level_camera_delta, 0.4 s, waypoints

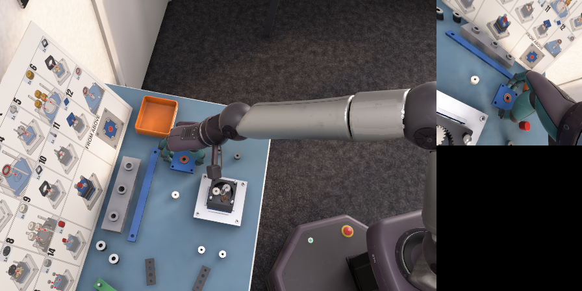R -34 904 382, 1 100 -1, -98 1 19, 53, tips 15 11 124, 24 80 125, 6 80 125, -10 42 56, -22 42 51. Base. Camera 925, 5 91 42, 100 -6 0

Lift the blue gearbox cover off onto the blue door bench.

R500509499500500501485t500501500i500501500m500500501r500500500l500500500 B500500500
